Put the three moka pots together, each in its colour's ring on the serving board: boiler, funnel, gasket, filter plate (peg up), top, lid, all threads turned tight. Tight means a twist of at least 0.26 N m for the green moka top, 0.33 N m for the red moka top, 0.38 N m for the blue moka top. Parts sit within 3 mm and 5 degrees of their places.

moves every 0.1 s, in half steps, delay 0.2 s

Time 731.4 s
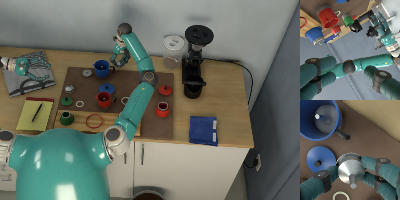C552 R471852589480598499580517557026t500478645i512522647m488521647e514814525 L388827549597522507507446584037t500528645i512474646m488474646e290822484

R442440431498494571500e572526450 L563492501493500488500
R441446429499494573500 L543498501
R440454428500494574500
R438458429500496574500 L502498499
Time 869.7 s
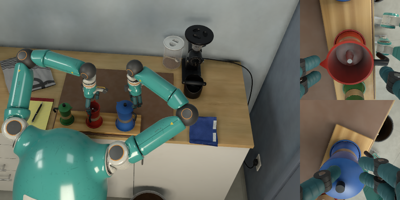C552 R495839512500600500540500408023t500479645i512519646m488520646e551798465 L445848516500600500491500400078t500548646i512453646m488453647e374796537

L500500500502392499500
L498500501502392499500
L500500500500390500500
L500500500500390500500e497466480
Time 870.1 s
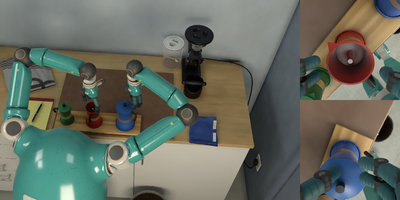C552 R495839512500600500540500408023t500479645i512519646m488520646e551798465 L444848516500600500574500433078t500548646i512453646m488453647e373790534

L500500500501390502500
L500500500501392502500
L500500500500392500500
L500500500502390499500
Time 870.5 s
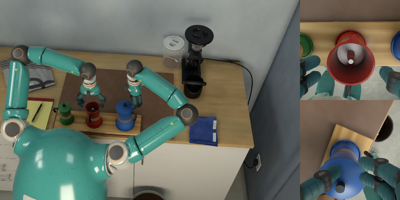C552 R495839512500600500540500408023t500479645i512519646m488520646e551797465 L445848516499600500600501510078t500548646i512453646m488453647e372783529

L500500500503392500500
L500500500500392500500e501492494
L500500500500392500500e498506504
L498500501500392500500e500502500
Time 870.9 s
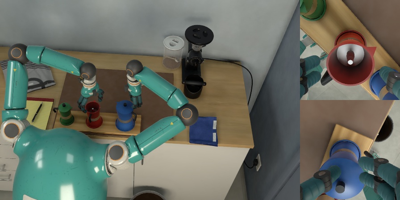C552 R495839512500600500540500408023t500479645i512519646m488520646e551797465 L445848516500600500560500580078t500548646i512453646m488453647e372779526

L500502500501392502500e501502502
L500510500501392502500
L500524500500392500500e502504503
L500534500502392499500e502504503
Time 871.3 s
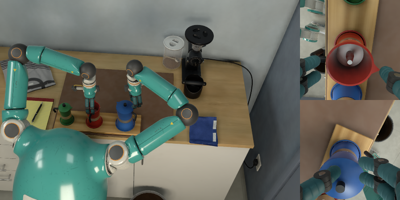C552 R495839512500600500540500408023t500479645i512519646m488520646e551797465 L444849516500600500482500598078t500548646i512453646m488453647e372779526

L498538501500398500500
L500522500500438500500
L500508500500478500500
hold
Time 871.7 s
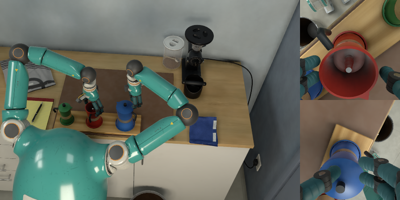C552 R495839512500600500540500408023t500479645i512519646m488520646e551797465 L444855516500600500424500565078t500548646i512453646m488453647e373779526

L500500500
L502498499500502500500t500496500i500505501m500504500
L502498499500504500500t500488500i500513501m500511500
L502500499500504500500i500512500m500511500
